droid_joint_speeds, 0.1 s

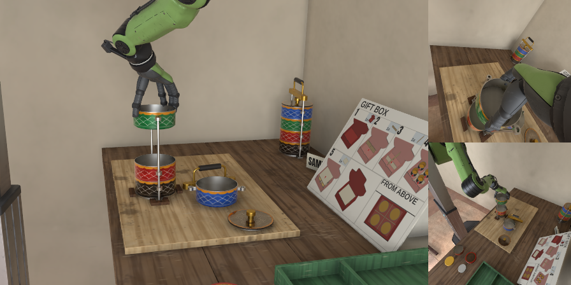R joints -48 63 131 -62 96, 283 -367 1044, 4 8 -100, 77 -63 -2, 96, tips 15 -14 121, 22 106 124, 3 103 127, -14 101 123. Torso joints 942. Base. Camera -971 -454 1322, 96 -6 -28, -6 -100 2

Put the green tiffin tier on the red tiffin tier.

[0.05, -0.15, -0.07, 0.05, -0.15, 0.07, 0.000, 0.000, 0.000, 0.000, 0.000, 0.000, 0.000, 0.000, 0.000, 0.000, 0.000, 0.000, 0.000, 0.000, 0.000, 0.00]
